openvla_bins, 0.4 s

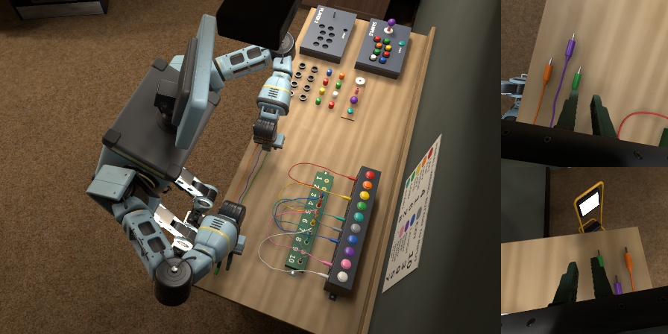R -91 333 1341, -16 90 42, -97 -23 12, 21. L 85 -85 1580, 16 23 96, 95 24 -21, 20. Base. Camera 1396, -1 -49 -87

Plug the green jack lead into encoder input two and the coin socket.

112 131 138 124 138 143 48 123 117 142 144 131 139 47 128 128 128
